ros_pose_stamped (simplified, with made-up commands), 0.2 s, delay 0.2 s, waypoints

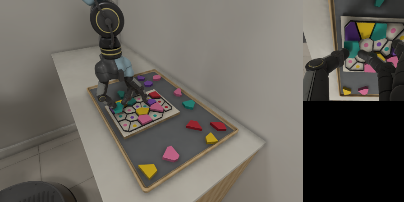R 612 8 84, 0 1 -100, 100 8 0, 18, tips 0 -22 176, 30 95 176, 0 20 178, -30 95 176. Camera 508 -448 444, 37 70 -62, 89 -45 2
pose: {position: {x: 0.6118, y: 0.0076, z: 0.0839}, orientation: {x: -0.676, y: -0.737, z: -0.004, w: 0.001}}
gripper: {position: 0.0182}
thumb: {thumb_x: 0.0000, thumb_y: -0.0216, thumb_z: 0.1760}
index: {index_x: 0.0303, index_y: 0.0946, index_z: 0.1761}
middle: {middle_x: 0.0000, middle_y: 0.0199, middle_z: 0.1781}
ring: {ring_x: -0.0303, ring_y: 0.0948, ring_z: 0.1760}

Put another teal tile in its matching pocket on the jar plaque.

pose: {position: {x: 0.6141, y: -0.0088, z: 0.0756}, orientation: {x: -0.673, y: -0.739, z: -0.001, w: -0.002}}
gripper: {position: 0.0039}
thumb: {thumb_x: 0.0000, thumb_y: -0.0068, thumb_z: 0.1701}
index: {index_x: 0.0303, index_y: 0.0944, index_z: 0.1762}
middle: {middle_x: 0.0000, middle_y: -0.0002, middle_z: 0.1691}
ring: {ring_x: -0.0303, ring_y: 0.0952, ring_z: 0.1758}
